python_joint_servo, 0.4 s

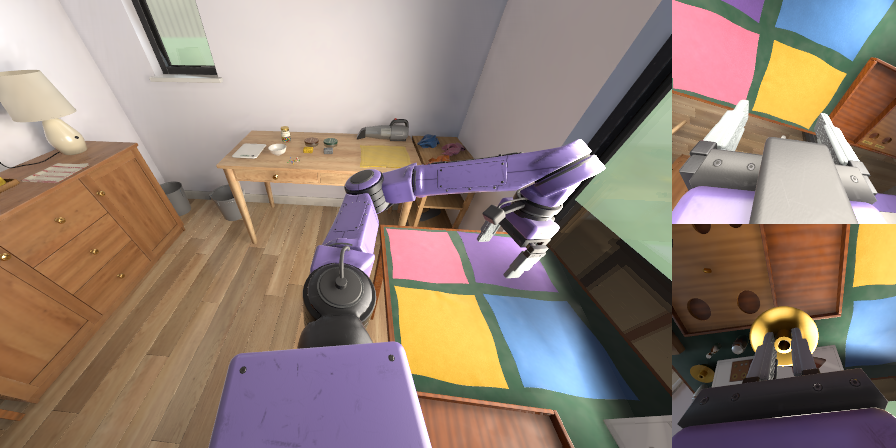R joints 122 16 67 95 94 91 -130, 461 -3 211, 0 0 -100, 14 99 0, 23. L joints 86 77 116 107 38 145 154, 444 385 265, 0 0 -100, 0 -100 0, 94. Torso joints 708. Base. Head 86 42. Camera 58 83 651, 5 74 -67, 100 -7 0
right.servo_j([2.132, 0.281, 1.170, 1.660, 1.637, 1.581, -2.268])
right.gripper.move(0.023)
left.servo_j([1.498, 1.342, 2.026, 1.875, 0.668, 2.529, 2.684])
left.gripper.move(0.094)
torso.move(0.708)
base.move(0.000, 0.000, 0.000)
head.move(1.499, 0.734)

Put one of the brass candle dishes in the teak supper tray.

right.servo_j([2.134, 0.277, 1.172, 1.660, 1.637, 1.582, -2.264])
right.gripper.move(0.000)
left.servo_j([1.493, 1.351, 2.030, 1.882, 0.676, 2.522, 2.687])
base.move(0.020, -0.001, -0.100)
